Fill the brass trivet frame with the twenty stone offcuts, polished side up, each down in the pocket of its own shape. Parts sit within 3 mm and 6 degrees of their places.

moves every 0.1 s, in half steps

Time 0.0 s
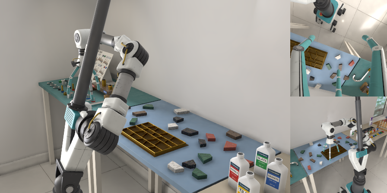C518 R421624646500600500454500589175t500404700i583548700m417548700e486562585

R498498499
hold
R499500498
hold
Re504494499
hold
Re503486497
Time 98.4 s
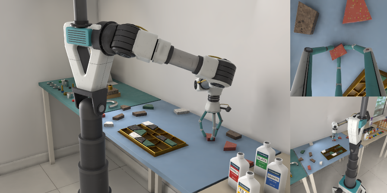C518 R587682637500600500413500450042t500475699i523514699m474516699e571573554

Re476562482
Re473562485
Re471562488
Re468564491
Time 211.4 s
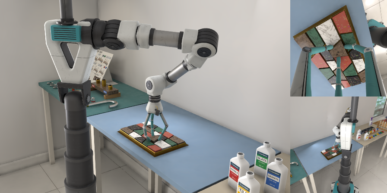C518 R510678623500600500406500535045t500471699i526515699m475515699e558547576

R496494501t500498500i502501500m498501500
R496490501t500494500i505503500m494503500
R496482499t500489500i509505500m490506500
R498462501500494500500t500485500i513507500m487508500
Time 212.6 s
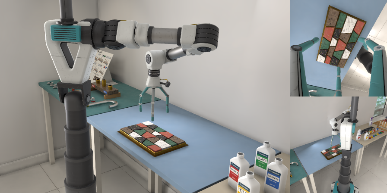C518 R509646636500600500413500451156t500415700i573542700m427542700e557540569

R494416550500406500500t500485500i513508500m486507500
R494438535500430500500
R496458522502454499500m497502500
hold
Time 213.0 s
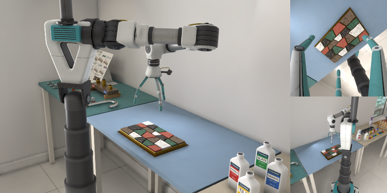C518 R509636643500600500439500421175t500403700i583548700m416548700e558541572

hold
R498496501500498500500
R498498501
hold
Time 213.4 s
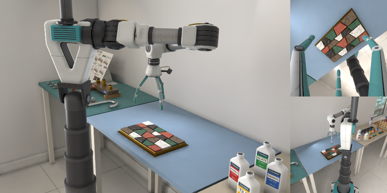C518 R509636643500600500441500419175t500403700i583548700m416548700e558541572

hold
hold
hold
hold
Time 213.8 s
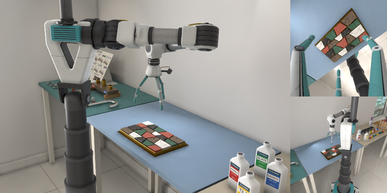C518 R509636643500600500441500419175t500403700i583548700m416548700e558541572

hold
hold
hold
hold
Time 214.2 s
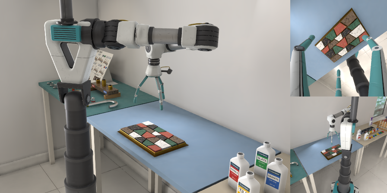C518 R509636643500600500441500419175t500403700i583548700m416548700e558541572

done
